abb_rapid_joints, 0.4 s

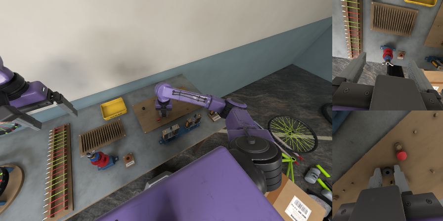R joints 50 48 121 107 -75 -118 -61, 476 -201 18, 0 1 -100, 48 88 0, 30. L joints 161 35 36 107 -11 -96 69, 443 201 312, 0 0 -100, 0 -100 0, 94. Torso joints 742. Base. Head -27 55. Camera 115 -33 620, 52 -26 -82, -45 -89 0
T_ROB_R: MoveAbsJ [49.9,47.6,120.7,106.5,-74.8,-118.0,-61.2], vmax, fine, tool0;
T_ROB_R: g_MoveTo 30.0;
T_ROB_L: MoveAbsJ [160.8,35.3,36.2,106.8,-10.9,-96.3,68.8], vmax, fine, tool0;
T_ROB_L: g_MoveTo 94.0;
Set_torso [742.1];
Set_base [0.0,0.0,0.0];
Set_head [-26.9,54.6];

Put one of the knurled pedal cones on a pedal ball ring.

T_ROB_R: MoveAbsJ [50.2,47.7,120.6,106.6,-74.5,-118.2,-61.0], vmax, fine, tool0;
T_ROB_R: g_MoveTo 11.0;
Set_base [0.1,0.0,0.0];
